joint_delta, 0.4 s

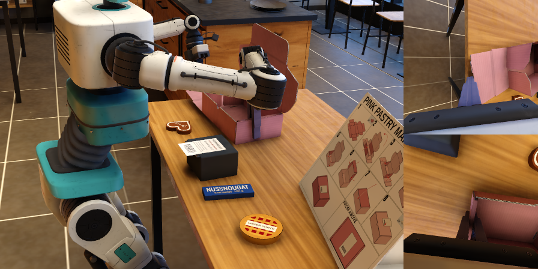R joints 80 30 -88 100 74 -82 -109, 482 -88 829, 14 6 -99, 1 100 7, 9. L joints 43 51 -31 79 84 -96 14, 497 327 826, 0 -44 -90, 0 -90 44, 0. Torso joints 322. Base. Camera -294 -1344 1511, 39 82 -43, 91 -42 1

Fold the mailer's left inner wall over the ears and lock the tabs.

R508472489484494478512491 L587482450590460432635500
